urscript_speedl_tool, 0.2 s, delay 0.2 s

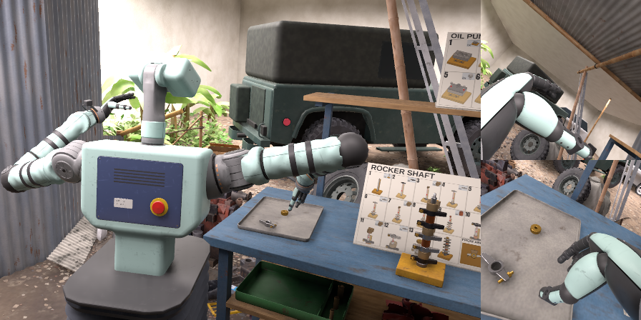R 222 529 1362, -32 94 10, 55 10 83, 29, tips 13 11 104, 13 68 105, 5 37 62. L -410 203 1545, 99 -15 7, 12 37 -92, 81, tips 13 10 103, 18 -89 104, 3 -89 105. Base. Camera 633, 1 26 97, 100 -5 0

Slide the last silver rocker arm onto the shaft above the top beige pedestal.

speedl(in_tool([0.091, 0.026, 0.120, 0.16, 0.03, -0.80]), a=5) # right
rq_move(163) # right
set_thumb([0.000, 0.000, 0.000]) # right
set_index([0.000, 0.000, 0.000]) # right
set_middle([0.000, 0.000, 0.000]) # right
speedl(in_tool([0.000, 0.000, 0.000, 0.00, 0.00, 0.00]), a=5) # left
rq_move(0) # left
set_thumb([0.000, 0.000, 0.000]) # left
set_index([0.000, 0.000, 0.000]) # left
set_middle([0.000, 0.000, 0.000]) # left
set_base([0.000, 0.000, 0.00])
